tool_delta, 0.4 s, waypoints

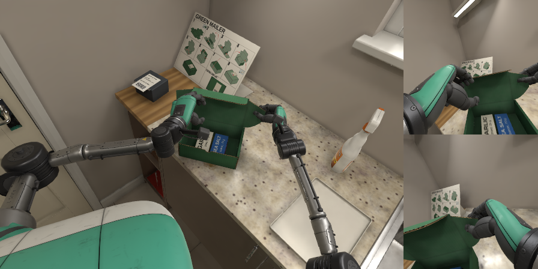R 238 612 646, -59 46 67, 63 -26 73, 0, tips 16 38 124, 22 52 125, 3 51 125, -13 53 121, -28 53 109. L 29 550 573, 47 69 55, 4 60 -80, 38, tips 15 -20 125, 21 -73 126, 4 -74 125, -13 -73 121, -28 -76 109. Base. Camera 1708, 4 76 65, 100 -5 0

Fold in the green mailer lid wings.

R500500499499499499500t503519493i498493497m502493497r500499499l500501500 L471491491493527479499t500501500i500500500m501500500r500500500l499501500 B500500500
